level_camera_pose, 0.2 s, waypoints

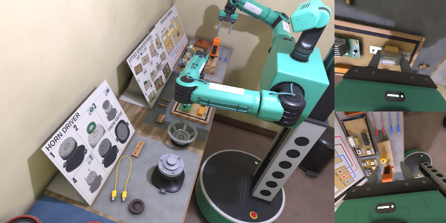R 452 694 1582, 1 100 -1, 96 -1 -28, 58. L 258 901 1206, -1 100 0, 31 0 95, 53. Base. Camera 950, 8 67 74, 99 -12 0
R613674646501600499596499472058 L565725551499600500531500595053 B500500500

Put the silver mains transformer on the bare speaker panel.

L565725552499600500531500595066
